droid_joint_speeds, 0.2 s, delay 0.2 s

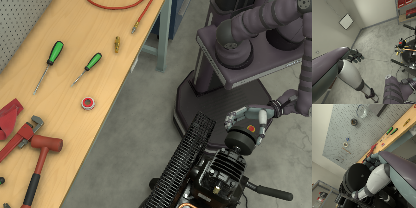R joints -62 49 -64 121 110 -76 51, 465 -369 192, 60 -80 0, -80 -60 0, 93, tips 15 -9 140, 21 99 141, 4 98 140, -13 93 136, -27 96 121. L joints -51 23 13 67 -47 88 57, 481 -94 470, 0 0 -100, -100 0 0, 114, tips 15 24 137, 21 -109 141, 4 -109 141, -13 -110 136, -28 -111 118. Torso joints 513. Camera 787 -885 1345, -42 22 -88, 41 91 3

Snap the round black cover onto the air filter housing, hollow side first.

[0.03, 0.00, -0.01, -0.02, -0.02, 0.02, -0.01, 0.32, 0.000, 0.000, 0.000, 0.000, 0.000, 0.000, 0.000, 0.000, 0.000, 0.000, 0.000, 0.000, 0.000, 0.000, 0.000, 0.00, 0.00, 0.00, 0.00, 0.00, 0.00, 0.00, 0.00, 0.000, 0.000, 0.000, 0.000, 0.000, 0.000, 0.000, 0.000, 0.000, 0.000, 0.000, 0.000, 0.000, 0.000, 0.000, 0.000]
